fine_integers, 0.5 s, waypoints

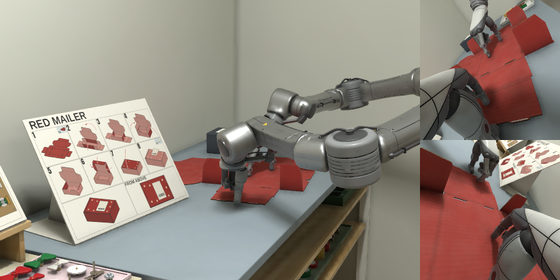R 637 -50 777, 2 0 -100, 53 85 1, 61, tips 10 -3 133, 15 101 135, 7 47 79, -11 43 70. L 638 224 766, 5 -13 -99, -34 93 -14, 23, tips 15 -24 122, 17 -78 123, 7 -47 81, -11 -43 72. Camera 223 1728 1259, 30 -93 -21, -95 -31 0
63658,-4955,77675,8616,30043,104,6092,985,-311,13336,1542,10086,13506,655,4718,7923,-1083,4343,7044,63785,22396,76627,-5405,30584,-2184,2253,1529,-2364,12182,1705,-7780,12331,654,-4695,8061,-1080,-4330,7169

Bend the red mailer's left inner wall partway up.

63516,-5233,75494,8716,30098,209,4515,996,150,13423,1584,10032,13540,659,4722,7747,-1082,4342,7055,63908,21380,76427,-5426,30636,-2142,2225,1553,-2350,12248,1670,-7712,12307,654,-4716,8081,-1081,-4311,7112
